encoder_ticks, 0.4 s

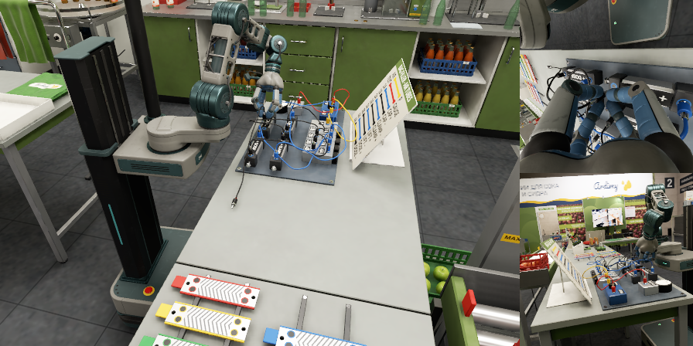R joints -10 -62 24 107 51 81 -15, 378 198 951, -6 -57 -82, 77 49 -40, 14, tips 0 -20 156, 13 0 154, 0 13 154, -18 0 155. Torso joints 567. Base. Camera 563 -1046 1584, -13 80 -59, 99 16 -1
1940,1348,2316,3263,2628,2967,1873,14,0,-20,156,13,0,154,0,13,154,-18,0,155,567,0,0,2048

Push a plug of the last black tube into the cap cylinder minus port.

1978,1320,2340,3262,2526,2948,1971,0,0,-8,151,3,0,148,0,3,148,-3,-2,147,567,0,0,2048
